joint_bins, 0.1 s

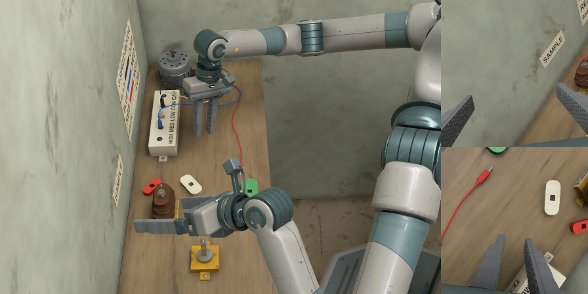R joints 64 8 -58 82 -115 97 -85, 653 62 99, 2 26 -96, 54 81 23, 30. L joints -12 59 45 142 -120 80 0, 496 498 315, 87 1 -49, -22 -89 -40, 128. Torso joints 683. Base. Camera 31 1073 1257, 34 -60 -72, -89 -45 -5

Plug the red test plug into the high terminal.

123 130 133 131 135 127 136 60 128 128 128 128 128 128 128 255 128 128 128 128
